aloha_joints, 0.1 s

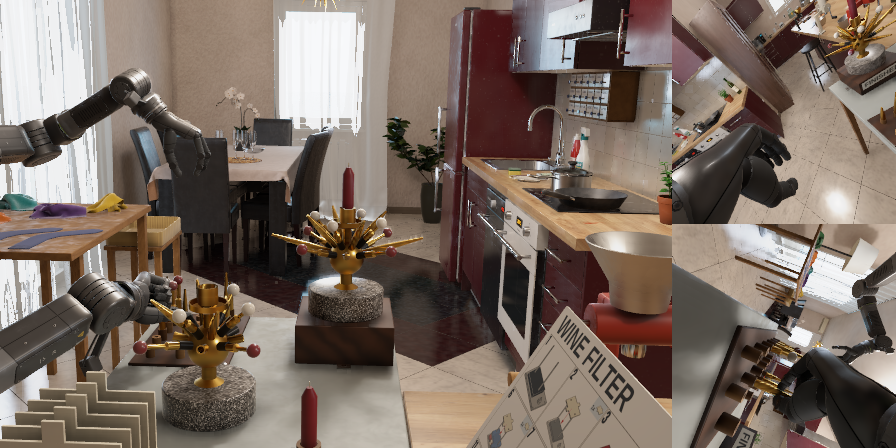R joints 15 39 -31 117 74 -35 -109, 451 -72 983, 88 34 -34, -36 93 0, 0, tips 15 37 125, 16 57 126, 6 44 69, -9 40 61, -21 40 55. L joints 76 68 -51 107 74 -79 25, 489 334 1183, 9 -2 -100, -98 18 -9, 26, tips 15 -26 125, 21 -67 125, 4 -67 125, -12 -67 122, -28 -70 109. Torso joints 370. Base. Camera 397 -1275 1391, 26 94 -20, 96 -26 2
[1.333, 1.184, -0.884, 1.873, 1.293, -1.373, 0.444, 0.27, 0.015, -0.026, 0.125, 0.021, -0.067, 0.125, 0.004, -0.067, 0.125, -0.012, -0.067, 0.122, -0.028, -0.070, 0.109, 0.253, 0.685, -0.548, 2.041, 1.291, -0.605, -1.911, 0.00, 0.015, 0.037, 0.125, 0.016, 0.057, 0.126, 0.006, 0.044, 0.069, -0.009, 0.040, 0.061, -0.021, 0.040, 0.055, 0.370, 0.000, 0.000, 0.000]

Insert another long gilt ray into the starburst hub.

[1.333, 1.185, -0.884, 1.873, 1.293, -1.373, 0.444, 0.27, 0.015, -0.027, 0.125, 0.021, -0.067, 0.125, 0.003, -0.067, 0.125, -0.012, -0.067, 0.122, -0.028, -0.070, 0.109, 0.285, 0.690, -0.530, 2.085, 1.245, -0.649, -1.813, 0.00, 0.016, 0.046, 0.122, 0.018, 0.048, 0.123, 0.006, 0.044, 0.067, -0.010, 0.040, 0.059, -0.021, 0.040, 0.053, 0.370, 0.000, 0.000, 0.000]
